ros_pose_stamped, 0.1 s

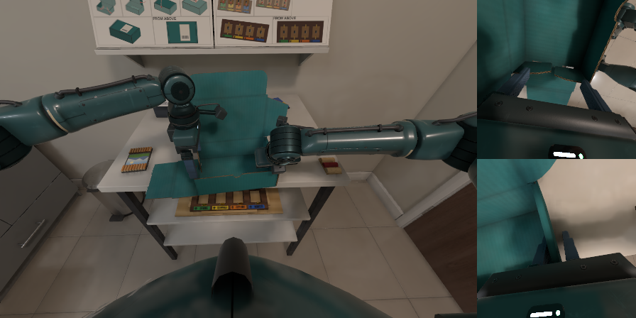R 498 -117 29, 55 -6 -84, 3 -100 9, 24. L 468 112 81, 0 -1 -100, -100 -5 0, 100. Base. Head -1 44. Camera 109 -2 429, 72 -2 -70, -2 -100 0
right_pose: {position: {x: 0.4979, y: -0.1166, z: 0.0285}, orientation: {x: 0.958, y: 0.026, z: 0.284, w: 0.039}}
right_gripper: {position: 0.0245}
left_pose: {position: {x: 0.4675, y: 0.1117, z: 0.0809}, orientation: {x: 0.725, y: -0.689, z: 0.003, w: 0.003}}
left_gripper: {position: 0.0998}
base: {forward: 0.0000, left: 0.0000, turn_left: 0.000}
head: {pan: -0.024, tilt: 0.774}

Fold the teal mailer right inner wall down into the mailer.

right_pose: {position: {x: 0.5067, y: -0.1180, z: 0.0234}, orientation: {x: 0.956, y: 0.039, z: 0.290, w: 0.035}}
right_gripper: {position: 0.0237}
left_pose: {position: {x: 0.4684, y: 0.1140, z: 0.0678}, orientation: {x: 0.722, y: -0.692, z: 0.003, w: -0.005}}
left_gripper: {position: 0.1005}
base: {forward: 0.0001, left: -0.0001, turn_left: 0.000}
